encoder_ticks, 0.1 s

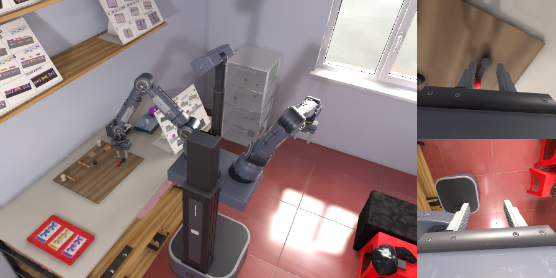R joints -16 -11 -29 112 -26 75 -6, 295 -365 306, 0 0 -100, -1 -100 0, 62. L joints 103 28 -11 103 23 33 -113, -83 578 50, 0 0 -100, 29 -96 0, 38. Torso joints 536. Base. Camera -1192 -511 1441, 69 33 -64, 46 -89 4
1864,1918,1717,3326,1752,2896,1979,62,3224,2363,1928,3221,2312,2424,766,38,536,0,0,2048

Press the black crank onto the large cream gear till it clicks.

1864,1918,1717,3326,1752,2896,1979,62,3230,2396,1940,3216,2325,2395,755,38,536,0,0,2048
